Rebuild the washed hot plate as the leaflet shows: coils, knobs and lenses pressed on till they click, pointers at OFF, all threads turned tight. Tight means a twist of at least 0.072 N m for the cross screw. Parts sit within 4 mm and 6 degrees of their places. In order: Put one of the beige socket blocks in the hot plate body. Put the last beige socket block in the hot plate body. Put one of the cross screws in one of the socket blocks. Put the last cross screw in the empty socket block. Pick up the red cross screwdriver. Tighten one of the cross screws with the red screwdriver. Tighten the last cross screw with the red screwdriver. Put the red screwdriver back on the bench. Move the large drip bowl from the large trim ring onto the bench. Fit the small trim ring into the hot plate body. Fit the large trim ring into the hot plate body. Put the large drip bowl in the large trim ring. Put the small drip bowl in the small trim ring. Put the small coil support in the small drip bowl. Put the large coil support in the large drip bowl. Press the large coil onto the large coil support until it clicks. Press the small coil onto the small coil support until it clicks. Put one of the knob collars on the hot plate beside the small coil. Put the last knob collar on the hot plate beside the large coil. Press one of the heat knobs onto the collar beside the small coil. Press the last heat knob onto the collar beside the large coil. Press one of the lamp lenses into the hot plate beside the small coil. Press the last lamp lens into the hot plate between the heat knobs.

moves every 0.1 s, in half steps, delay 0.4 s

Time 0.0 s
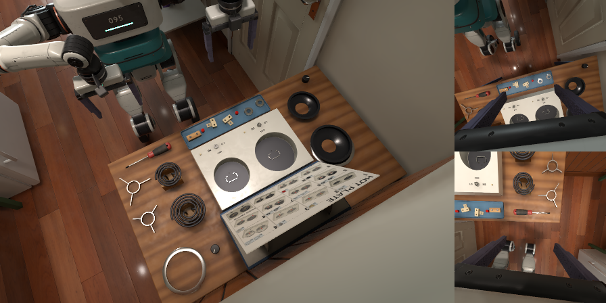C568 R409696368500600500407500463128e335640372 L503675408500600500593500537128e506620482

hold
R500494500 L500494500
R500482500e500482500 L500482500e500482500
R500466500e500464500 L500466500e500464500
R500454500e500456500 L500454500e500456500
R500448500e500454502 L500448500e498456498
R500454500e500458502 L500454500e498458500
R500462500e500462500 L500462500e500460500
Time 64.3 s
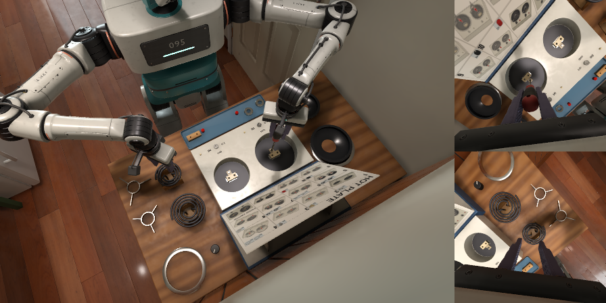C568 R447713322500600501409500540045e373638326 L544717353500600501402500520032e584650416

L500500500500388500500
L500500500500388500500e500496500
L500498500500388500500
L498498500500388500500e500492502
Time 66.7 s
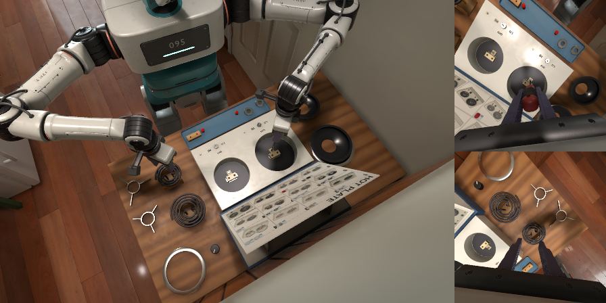C568 R447713322500600501408500540045e373638326 L544717353501600499521500598032e584646416

L500504500500614500500
L500504500500614500500e500502500
L500504500500614500500
L500504500500614500500
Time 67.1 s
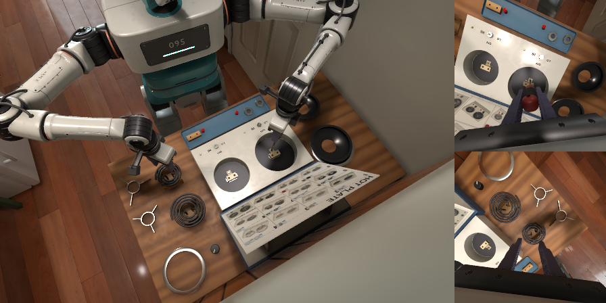C568 R447713322500600501409500540045e373638326 L544717353500600500559500581032e584646416

L500504500500614500500
L500504500500614500500e500502500
L500504500500614500500
L500504500500614500500
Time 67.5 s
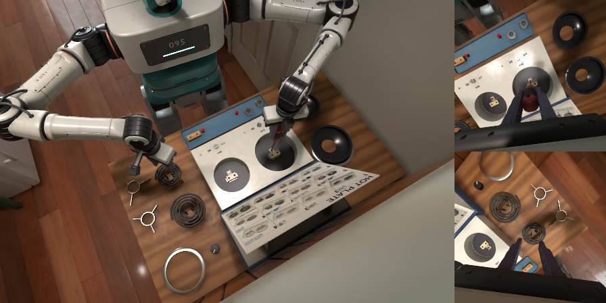C568 R447713322500600501409500540045e373638326 L544717353500600500600500508032e584647417

L500504502498614500500e500502502
L500504502498614500500
L500504500500614500500
L500504500500614500500
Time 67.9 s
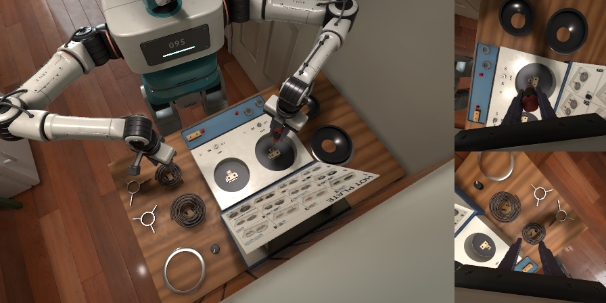C568 R447713322500600501409500540045e373638326 L544717352500600500571500429032e584648416

L500504500500614500500e500500500
L500504500500614500500
L500504500500614500500
L500504500500614500500
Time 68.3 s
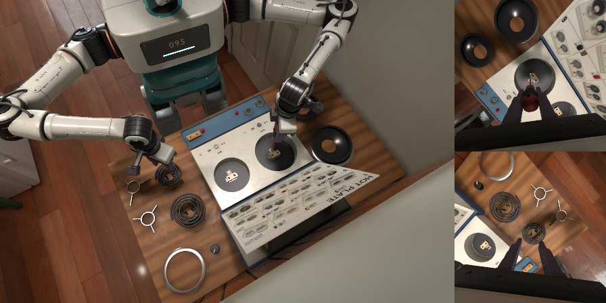C568 R447713322500600501409500540045e373638326 L544717353499600501482500402032e584649416

L500504502500614500500e500502500
L500504502500614500500
L500504500500606500500
L500504500500568500500
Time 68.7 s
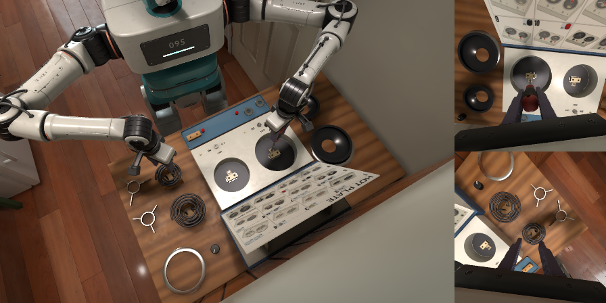C568 R447713322500600501408500540045e373638326 L544718353500600501419500441032e584649416

hold
hold
hold
L500498500500496500500
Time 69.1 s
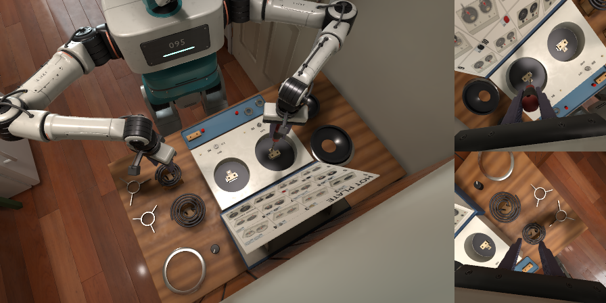C568 R447713322500600501409500540045e373638326 L544718353500600501401500516032e584650416

L500494500500486500500e500492502
L500494500500448500500
L500496500500408500500
L500500500500390500500e500494502
L500500500500388500500
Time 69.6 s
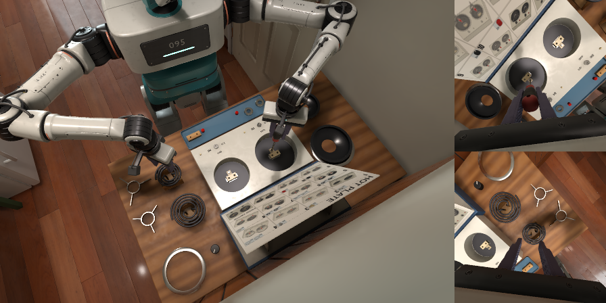C568 R447713322500600501409500540045e373638326 L544718353500600501402500519032e584650416

L500498500498388500500
L500498500500388500500e501492504
L500500500500388500500
L498500500500388500500
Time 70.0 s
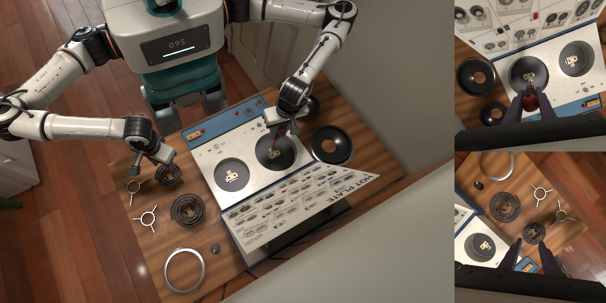C568 R447713322500600501409500540045e373638326 L544717353500600501408500461032e584649416

L498500500500388500500
L500500500500388500500e500494502
L500500500500388500500
L500498500500388500500
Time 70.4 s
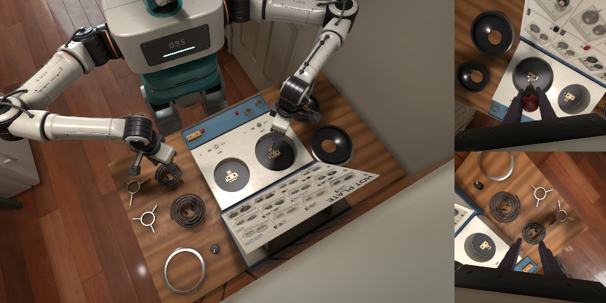C568 R447713322500600501409500540045e373638326 L544717353500600500479500402032e584648417

L500498500500388500500e500494502
L500500500500388502500
L500500500500388502500
L500500500500386500500e500494502
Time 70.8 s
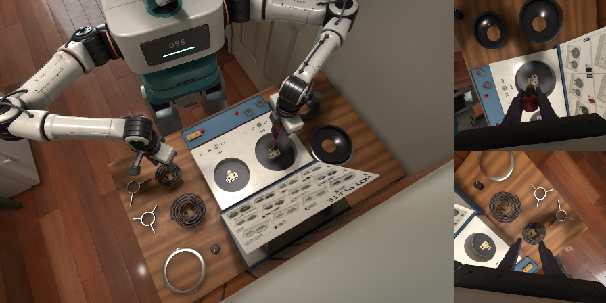C568 R447713322500600501409500540045e373638326 L544717353500600500551500414032e584647417

L500500500500386500500
L500500500500388500500
L502500500500388500500e497492497
L502498498500388500500
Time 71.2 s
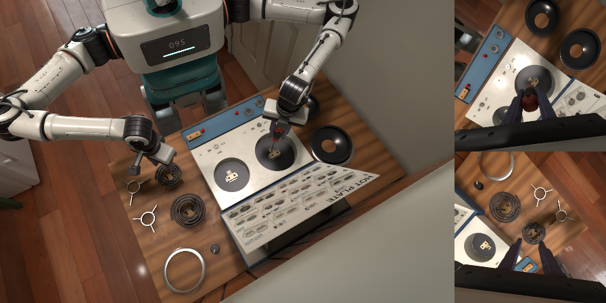C568 R447713322500600501409500540045e373638326 L544717353500600500600500493032e584646417

L500498498498388500500
L498500500498396500500
L500506502500434500500e500498500
L500510500500484500500
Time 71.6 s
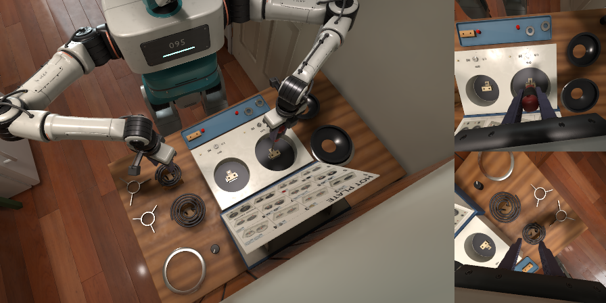C568 R447713322500600501409500540045e373638326 L544717353501600500578500563032e584646416

L500506500500544500500
L500504500500592500500
L500504500500612500500e500502502
L500504500500614500500
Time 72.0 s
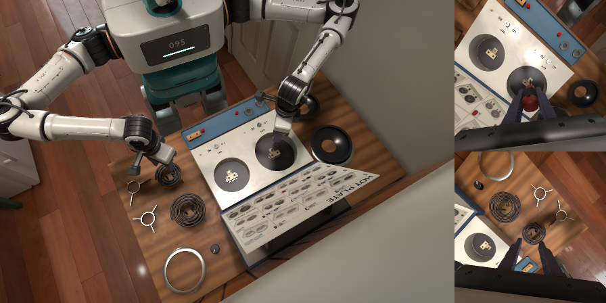C568 R447713322500600501409500540045e373638326 L544717353501600500519500598032e584645416

L500504500500616500500
L500504500500616500500e500502500
L500504500500616500500
L500504500500616500500
